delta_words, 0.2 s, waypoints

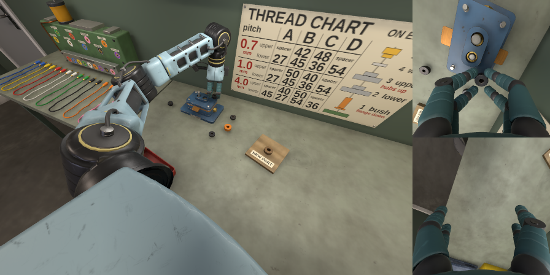R 406 244 -36, -1 100 -1, -4 1 100, 112, tips 19 -66 131, 19 66 131, -19 66 131, -19 -66 131. L 37 420 562, 0 100 0, 16 0 99, 9, tips 18 13 131, 19 -13 131, -19 -13 131, -19 14 131. Base. Head 47 52. Camera 513, 0 79 61, 100 0 0

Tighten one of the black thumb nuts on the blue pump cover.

R right 0i500500500m500500500r500500500 L down 1 ccw 41 open 1t500500500m500501500r500500500 B500500500
